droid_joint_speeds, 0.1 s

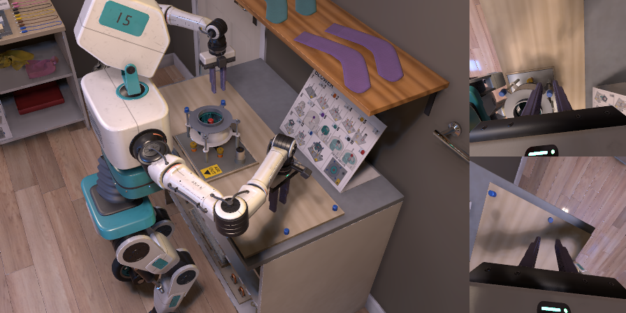R joints 104 77 -101 113 -86 91 -72, 393 -378 922, 0 0 -100, -95 -31 0, 39. L joints 116 40 -104 100 -71 90 -32, 454 184 1008, 0 0 -100, 100 0 0, 29. Torso joints 333. Base. Camera -227 -1247 2142, 34 64 -69, 89 -46 0

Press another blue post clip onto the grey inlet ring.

[-0.24, 0.11, -0.12, -0.32, -0.17, -0.30, -0.43, 0.70, 0.00, 0.54, -0.17, 0.13, -0.18, -0.02, -0.42, 0.78, -0.002, 0.000, 0.000, 0.00]
